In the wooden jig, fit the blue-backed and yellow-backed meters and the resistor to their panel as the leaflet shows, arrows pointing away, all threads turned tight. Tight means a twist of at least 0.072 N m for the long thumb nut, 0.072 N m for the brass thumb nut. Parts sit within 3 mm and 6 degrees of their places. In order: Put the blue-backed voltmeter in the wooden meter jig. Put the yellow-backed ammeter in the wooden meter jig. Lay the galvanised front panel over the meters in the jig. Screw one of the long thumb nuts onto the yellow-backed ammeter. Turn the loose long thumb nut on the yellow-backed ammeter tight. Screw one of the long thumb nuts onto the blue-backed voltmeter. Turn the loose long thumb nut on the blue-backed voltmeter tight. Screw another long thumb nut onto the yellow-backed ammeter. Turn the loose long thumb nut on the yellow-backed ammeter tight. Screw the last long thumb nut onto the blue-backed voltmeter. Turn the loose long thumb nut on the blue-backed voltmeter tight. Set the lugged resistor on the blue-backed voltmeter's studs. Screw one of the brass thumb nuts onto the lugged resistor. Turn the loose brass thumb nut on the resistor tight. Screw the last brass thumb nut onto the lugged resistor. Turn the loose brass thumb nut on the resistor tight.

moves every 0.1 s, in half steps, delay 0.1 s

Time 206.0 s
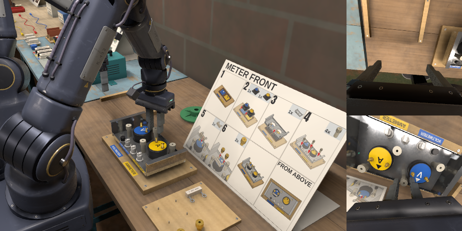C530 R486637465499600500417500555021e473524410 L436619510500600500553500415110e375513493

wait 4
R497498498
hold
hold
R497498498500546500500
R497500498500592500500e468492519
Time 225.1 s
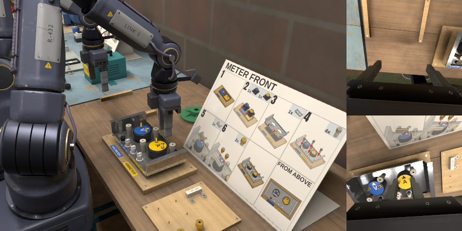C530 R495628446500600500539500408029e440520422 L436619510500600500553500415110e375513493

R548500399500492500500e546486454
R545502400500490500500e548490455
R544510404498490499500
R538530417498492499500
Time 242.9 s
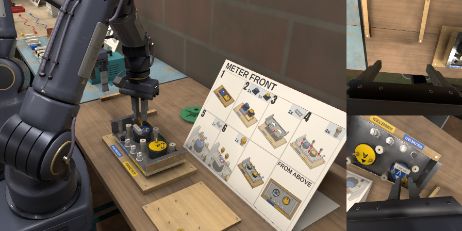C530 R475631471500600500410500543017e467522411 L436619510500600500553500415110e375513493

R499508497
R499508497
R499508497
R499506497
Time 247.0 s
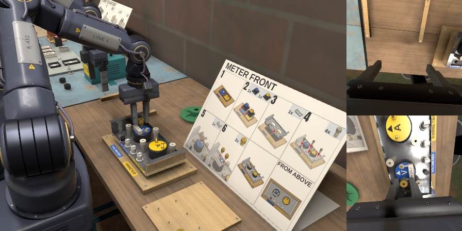C530 R475634471500600500417500444025e411540442 L436619510500600500553500415110e375513493

R498496499500388500500
R499496497500388500500
R499498497502388501500e539466476
R499498497502386501500
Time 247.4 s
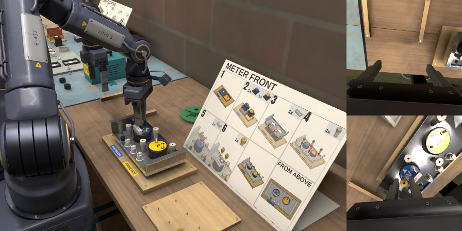C530 R475634472500600500483500401025e418533437 L436619510500600500553500415110e375513493

R498498499500390500500
R499498497500388500500
R499498497500388500500e542478478
R499498497500386500500
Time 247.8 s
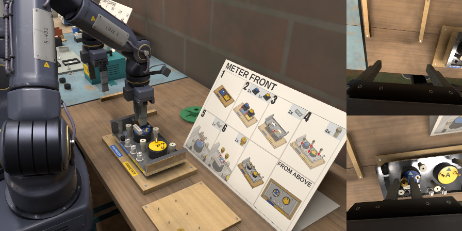C530 R475634471500600500558500419025e427526432 L436619510500600500553500415110e375513493

R498498499500388500500
R499498497500388500500
R501498498500390500500e542488478
R499498497500390500500
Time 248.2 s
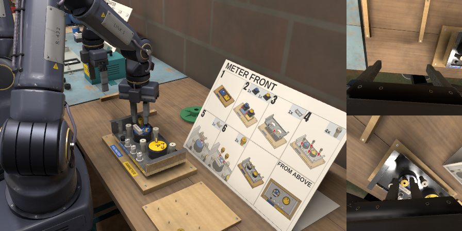C530 R475634471500600500599500486025e437522427 L436619510500600500553500415110e375513493

R499498497500390500500
R499498497500386500500e545492480
R499498497500388500500
R498498499500388500500
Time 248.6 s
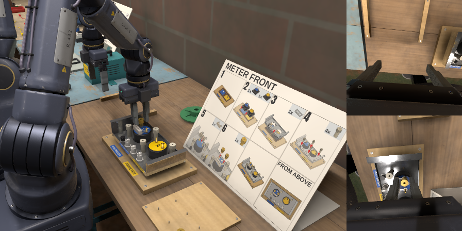C530 R475634471500600500579500561025e446521423 L436619510500600500553500415110e375513493

R499498497500386500500e542500481
R501498498500388500500
R499498497500388500500
R498498499500390500500e540504484
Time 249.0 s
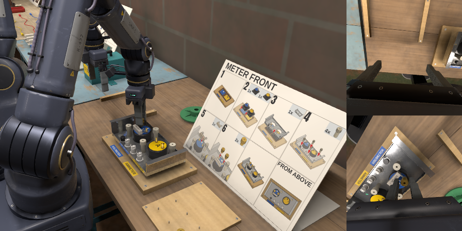C530 R475633472501600500511500599025e455520419 L436619510500600500553500415110e375513493

R498498499500386500500
R499498497500386500500
R499498497499388502500e536508486
R499498497499396502475
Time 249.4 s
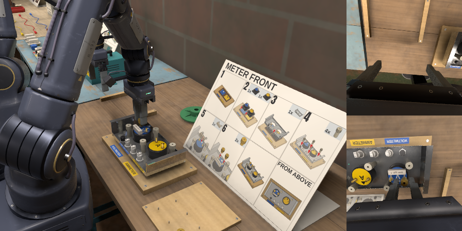C530 R475633471501600500436500577025e463521415 L436619510500600500553500415110e375513493

R500498500500428500500
R499500497500466500500
R498500499500490500500
hold
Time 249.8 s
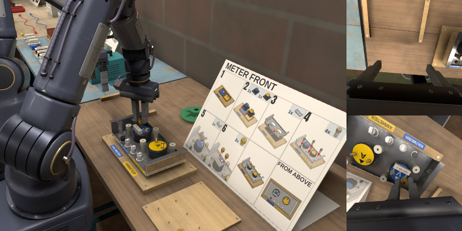C530 R475633472500600500410500543017e468523413 L436619510500600500553500415110e375513493

hold
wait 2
R499500497502546501500
R499500497502592501500
R499500497500616500500e459490518
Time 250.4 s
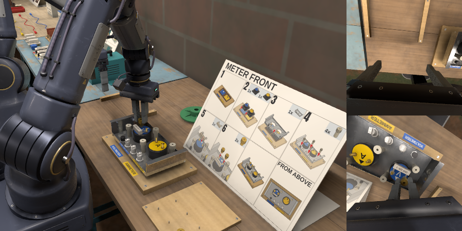C530 R475633472500600500414500551016e467522413 L436619510500600500553500415110e375513493

R499502497500614500500
R499502497499616497500
R498502499498616499500
R498502499500616500500e454498521
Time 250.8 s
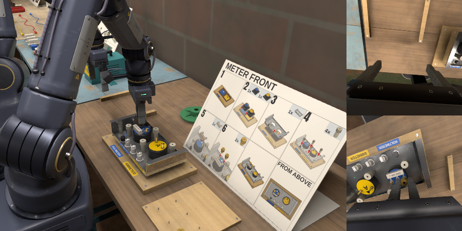C530 R475633472500600500479500598016e459521416 L436619510500600500553500415110e375513493

R498502499500616500500
R498502499500614500500
R498502499500616500500
R498502499500616500500e451504525
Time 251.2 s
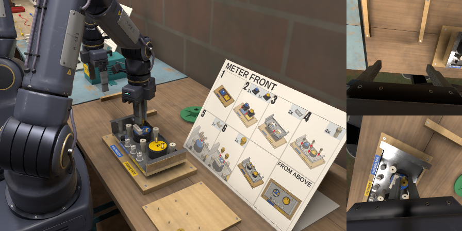C530 R475633472500600500558500582016e451520420 L436619510500600500553500415110e375513493

R498502499500614500500
R498502499498616499500
R498502499498614499500
R498502499501614498500e449516525
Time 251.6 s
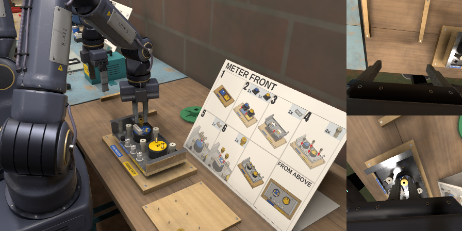C530 R475633472500600500599500512016e441521425 L436619510500600500553500415110e375513493

R498502499501616498500
R498502499500614500500
R498502499500614500500e451522529
R498502499500614500500
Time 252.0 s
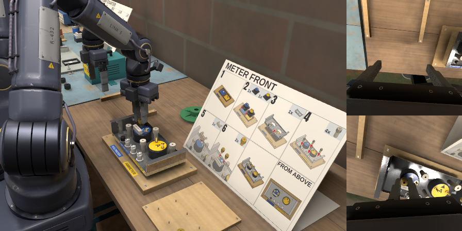C530 R475633472500600500577500436016e431524430 L436619510500600500553500415110e375513493

R498502499500614500500
R499502497500614500500e453532526
R499502497500616500500
R498502496498616499500
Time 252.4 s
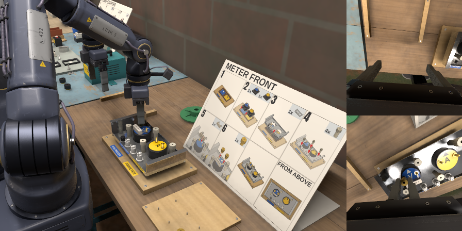C530 R475633472500600500506500400016e422530435 L436619510500600500553500415110e375513493

R498502496498614499500
R498502496500614500500e459542528
R498502496500616500500
R498502496498616499500
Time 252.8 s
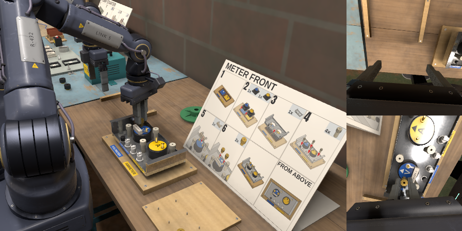C530 R475633472500600500431500428016e414537440 L436619510500600500553500415110e375513493

R498502496498604499510
R497502498500558500508
R497502498502500501500e501504503
R497502498502444501500e513486495
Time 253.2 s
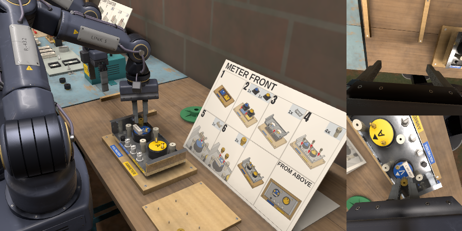C530 R475633472501600500401501487016e408543444 L436619510500600500553500415110e375513493

R498502496500406500500
R499500497500388500500
R499500497500388500500e534464479
R499498497500388500500
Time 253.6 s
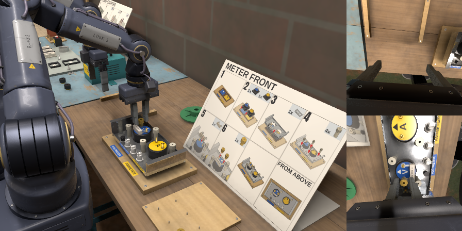C530 R475634472500600500423500437024e413538441 L436619510500600500553500415110e375513493

R499498497500388500500
R499498497500386500500e540468477
R501498498500388500500
R499498497500388500500
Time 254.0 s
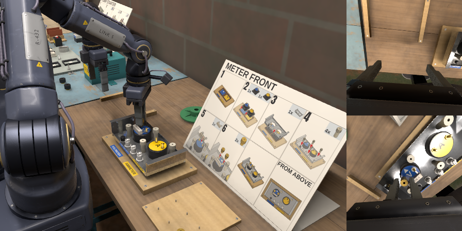C530 R475634472500600500492500400024e420531436 L436619510500600500553500415110e375513493

R499498497502388501500e543474476
R499498497502388501500
R498498499501390498500
R498498499501390498500
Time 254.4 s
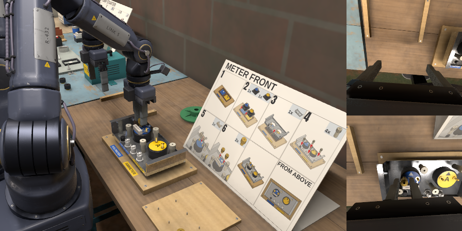C530 R475634472499600500567501425024e429525431 L436619510500600500553500415110e375513493

R499500497500388500500e545484477
R501500498500390500500
R499498497500388500500
R499498497500388500500e545490477
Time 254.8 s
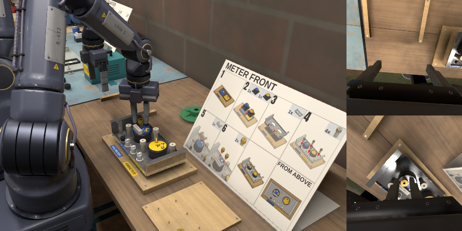C530 R475634472500600500600500495024e439522426 L436619510500600500553500415110e375513493

R499498497500386500500
R499500497500386500500
R499500497502386501500e542496481
R499498497502390501500
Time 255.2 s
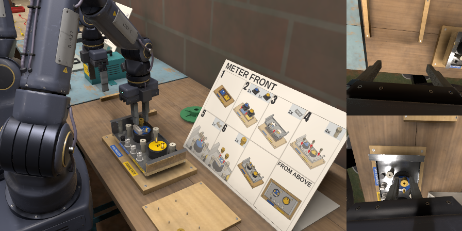C530 R475634472500600500572500569024e449520422 L436619510500600500553500415110e375513493

R498498499501388498500
R499498497501388498500
R499500497500388500500
R501500498500388500500e537506485
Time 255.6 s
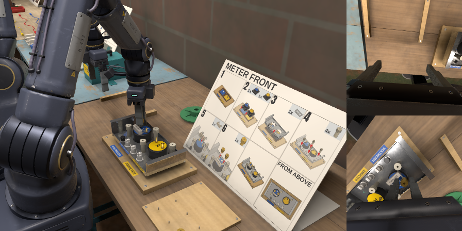C530 R474634472500600500491500600024e459521417 L436619510500600500553500415110e375513493

R500498500500388500500
R498498499500388500500
R499498497502394501476
R499500497502430501500
